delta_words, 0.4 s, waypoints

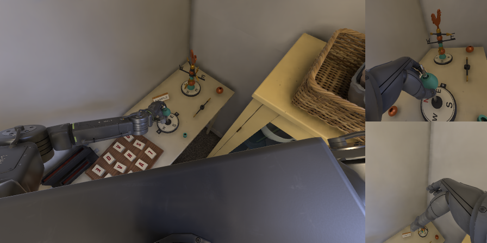R 122 -64 311, -64 74 20, 12 -16 98, 81, tips 13 -10 103, 18 89 104, 3 90 105, -11 90 102, -24 88 86. L -84 629 339, 42 89 16, 8 14 -99, 25, tips 12 -14 105, 13 -66 105, 5 -38 52, -9 -36 47, -18 -35 43. Base. Camera 770, 0 91 41, 100 0 0

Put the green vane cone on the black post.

R right 0 L down 66 near 1 tipaway 0 close 15t502481496i502520496m500500500r500500500l500500500 B500500500
